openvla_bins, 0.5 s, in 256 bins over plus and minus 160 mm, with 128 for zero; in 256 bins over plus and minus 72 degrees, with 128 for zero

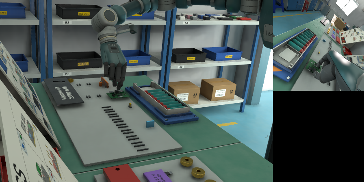R -66 -22 1106, -7 94 34, 42 34 -84, 8, tips 15 31 125, 15 63 125, 7 44 74, -10 40 66, -22 39 60. Base. Camera 419, 7 -93 -35

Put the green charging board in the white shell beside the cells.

128 139 132 129 129 127 0 128 134 128 129 123 129 128 128 128 128 128 128 128 128 128 128 128 128
